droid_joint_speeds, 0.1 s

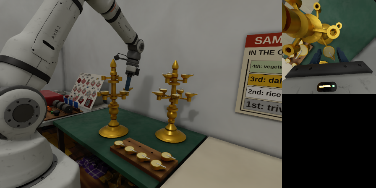R joints -8 25 94 10 68 -127, 573 109 239, -13 15 -98, 76 65 0, 51. Torso joints 449. Camera -26 -438 369, 78 59 -20, 61 -79 3

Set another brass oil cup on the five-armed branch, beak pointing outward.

[0.07, -0.14, -0.03, -0.02, 0.18, -0.04, 0.53, 0.001]
